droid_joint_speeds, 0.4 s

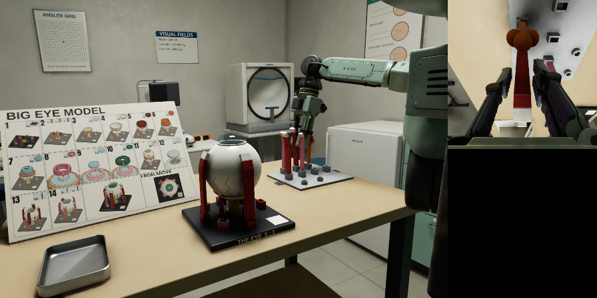R joints 54 111 -84 77 -56 95 108, 771 -64 114, -5 26 -96, -98 -17 0, 31. Torso joints 580. Base. Camera -59 412 282, 95 -25 -20, -26 -96 -4

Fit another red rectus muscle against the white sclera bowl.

[0.04, -0.09, -0.07, 0.14, -0.08, -0.14, 0.01, 0.87, 0.000, 0.000, 0.000, 0.000]
